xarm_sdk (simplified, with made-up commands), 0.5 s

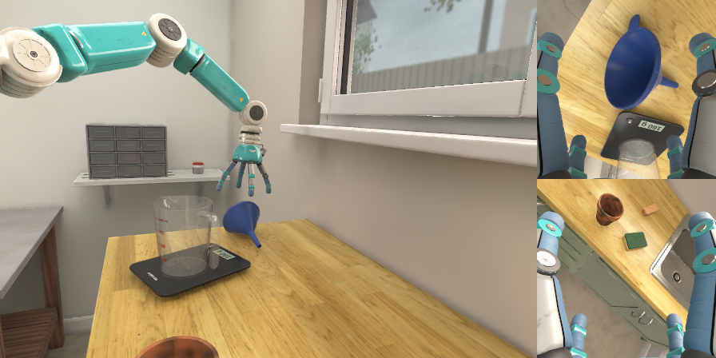R 379 -94 348, 32 72 -61, 88 -47 -11, 126, tips 0 -73 123, 72 0 123, 0 72 123, -72 0 123. L 160 759 139, -2 -11 -99, 66 75 -9, 126, tips 0 73 123, 73 0 123, 0 -73 123, -73 0 123. Camera 691 -4 343, -50 85 -18, 86 51 3
right.set_servo_cartesian([378.7, -93.8, 347.9, -170.2, -51.5, 54.0])
right.set_gripper_position(850)
right.move_thumb(0.0, -72.5, 123.2)
right.move_index(72.4, 0.0, 123.3)
right.move_middle(0.0, 72.4, 123.3)
right.move_ring(-72.4, 0.0, 123.3)
left.set_servo_cartesian([160.4, 759.1, 138.8, -174.6, 3.3, 139.0])
left.set_gripper_position(850)
left.move_thumb(0.0, 72.6, 122.8)
left.move_index(72.9, 0.0, 123.1)
left.move_middle(0.0, -72.9, 123.3)
left.move_ring(-73.0, 0.0, 122.7)

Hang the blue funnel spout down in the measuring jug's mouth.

right.set_servo_cartesian([378.9, -93.9, 347.8, -170.3, -51.6, 54.1])
left.set_servo_cartesian([135.5, 771.0, 125.9, -178.9, 21.2, 146.4])
left.move_thumb(0.0, 73.2, 123.3)
left.move_index(72.4, 0.0, 123.0)
left.move_middle(0.0, -72.5, 123.2)
left.move_ring(-73.5, 0.0, 122.8)
